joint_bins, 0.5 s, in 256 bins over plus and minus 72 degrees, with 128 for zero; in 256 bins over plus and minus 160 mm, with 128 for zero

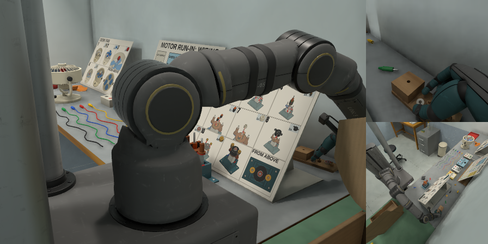R joints 11 75 13 54 53 46 -55, 636 109 27, -23 56 -80, 93 37 0, 11, tips 12 23 104, 13 56 105, 5 37 63. Torso joints 572. Base. Camera -182 -400 411, 56 77 -30, 81 -58 -1

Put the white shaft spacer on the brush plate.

128 129 128 127 128 128 128 35 128 128 128 128 128 128 128 128 128 128 128 128 128
